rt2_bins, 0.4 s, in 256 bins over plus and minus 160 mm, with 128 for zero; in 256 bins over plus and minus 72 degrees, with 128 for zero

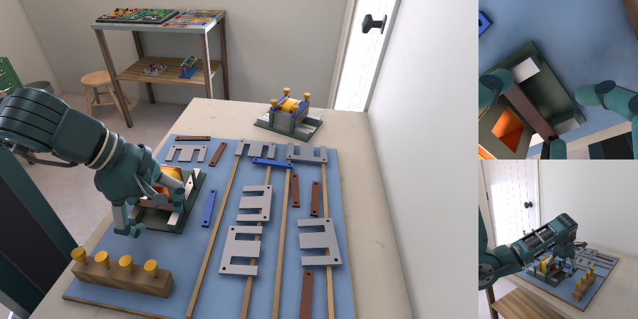R 406 -15 53, 0 8 -100, -85 -52 -4, 75, tips 0 -55 152, 23 13 148, -48 28 153. Base. Camera 665 -288 455, -21 74 -64, 97 25 -3

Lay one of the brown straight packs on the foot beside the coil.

0 129 130 128 128 128 130 152 128 128 128 128 128 128 128 128 128 128 128 128
